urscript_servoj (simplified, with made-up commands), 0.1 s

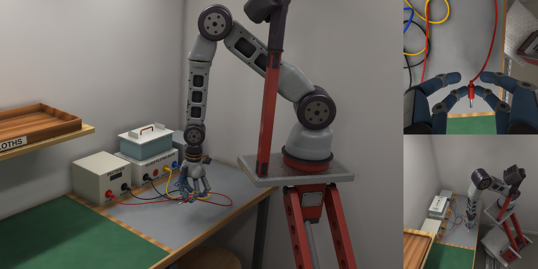R joints -72 48 131 -2 1 -140, 283 373 91, 0 0 -100, -82 -57 0, 30, tips 18 -23 131, 18 23 131, -18 13 146, -18 -12 145. Torso joints 581. Base. Camera -1076 689 861, 91 -23 -35, -23 -97 5
servoj([-1.2592, 0.8359, 2.2788, -0.0350, 0.0242, -2.4502])
rq_move(195)
set_thumb([0.018, -0.023, 0.131])
set_index([0.018, 0.023, 0.131])
set_middle([-0.018, 0.013, 0.146])
set_ring([-0.018, -0.012, 0.145])
set_torso([0.581])
set_base([0.000, 0.000, 0.0000])

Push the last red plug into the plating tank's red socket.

servoj([-1.1749, 0.8132, 2.2618, -0.0161, 0.0641, -2.2830])
set_index([0.018, 0.022, 0.130])
set_middle([-0.018, -0.004, 0.139])
set_ring([-0.018, 0.005, 0.138])
set_base([0.000, 0.000, -0.0003])
